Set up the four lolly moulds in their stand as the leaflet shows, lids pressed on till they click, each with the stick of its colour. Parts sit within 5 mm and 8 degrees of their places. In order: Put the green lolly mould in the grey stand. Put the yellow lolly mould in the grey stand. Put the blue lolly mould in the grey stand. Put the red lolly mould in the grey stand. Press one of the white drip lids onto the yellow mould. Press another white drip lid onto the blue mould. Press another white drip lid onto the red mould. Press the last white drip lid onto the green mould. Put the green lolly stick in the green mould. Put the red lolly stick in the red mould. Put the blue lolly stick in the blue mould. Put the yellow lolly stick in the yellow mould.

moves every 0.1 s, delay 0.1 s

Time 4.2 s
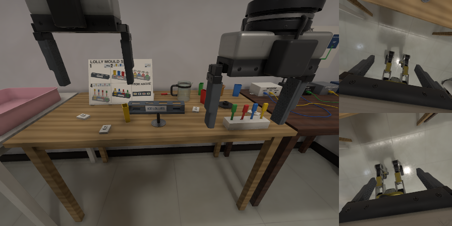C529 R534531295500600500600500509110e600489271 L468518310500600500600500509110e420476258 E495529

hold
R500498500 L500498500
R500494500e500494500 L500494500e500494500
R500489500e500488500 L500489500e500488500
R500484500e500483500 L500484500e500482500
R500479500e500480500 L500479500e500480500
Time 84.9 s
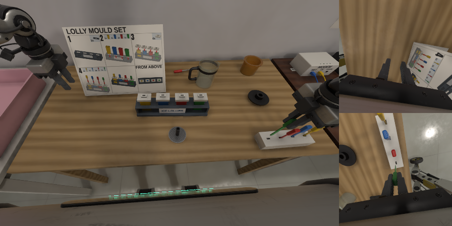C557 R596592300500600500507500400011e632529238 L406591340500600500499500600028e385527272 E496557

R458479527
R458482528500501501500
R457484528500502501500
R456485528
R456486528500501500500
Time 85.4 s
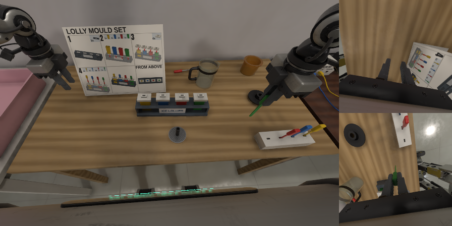C557 R574580314500600500505500400011e626520265 L406591340500600500499500600028e385527272 E496557

R456488529e470482545
R456489529501501500500
R456490529501502500500
R456493528
R458498527
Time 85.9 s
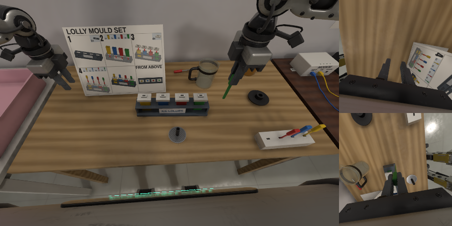C557 R548574331500600499502499400011e605511293 L406591340500600500499500600028e385527272 E496557

R463504524501501501500
R477513515
R491519506
R500515501
R501507500500500500500
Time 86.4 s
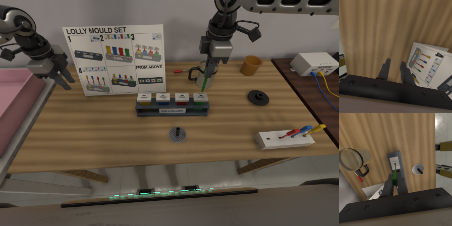C557 R535578339500600500501500400011e595513300 L406591340500600500499500600028e385527272 E496557

hold
R500501500
hold
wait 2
R500502500
R500505501500499500500e499498500
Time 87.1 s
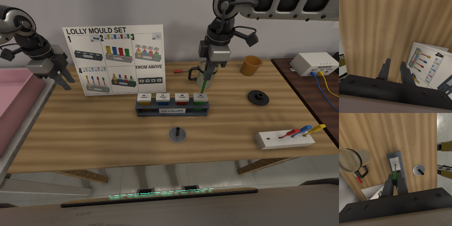C557 R535580339500600500501500400011e595514300 L406591340501600500499500600028e385527272 E496557

R500508501
R500508500500499500500
R500509499
R500511500
R500518500
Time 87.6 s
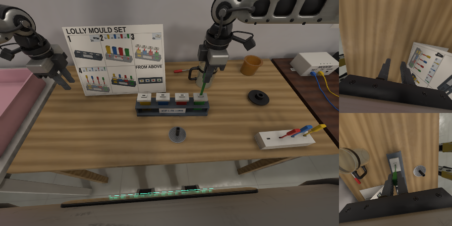C557 R535584339500600500502500400011e594515301 L406591340501600500499500600028e385527272 E496557

R500524500
R500528500
R500529500
R500526500
R500520500
